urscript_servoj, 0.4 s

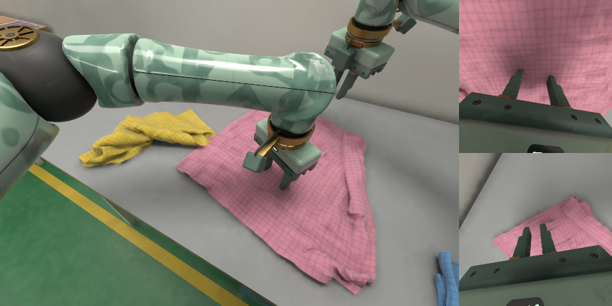R joints 127 36 -93 74 -128 115 60, 693 -265 248, 17 -8 -98, -86 -49 -11, 19. L joints 123 -3 -96 89 126 -98 63, 503 -99 159, 8 -4 -100, 85 53 4, 47. Torso joints 100. Base. Head 0 48. Camera 268 0 488, 67 0 -74, 0 -100 0
servoj([2.2242, 0.6343, -1.6269, 1.2988, -2.2267, 2.0044, 1.0530]) # right
rq_move(211) # right
servoj([2.1476, -0.0487, -1.6691, 1.5583, 2.1977, -1.7126, 1.1078]) # left
rq_move(146) # left
set_torso([0.100])
set_base([0.000, 0.000, 0.0000])
set_head([0.0013, 0.8377])

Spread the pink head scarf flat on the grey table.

servoj([2.2364, 0.7590, -1.6055, 1.4338, -2.2085, 2.0831, 1.1993]) # right
rq_move(194) # right
servoj([2.1466, -0.0481, -1.6725, 1.5601, 2.1932, -1.7123, 1.1084]) # left
set_base([0.000, 0.000, 0.0004])
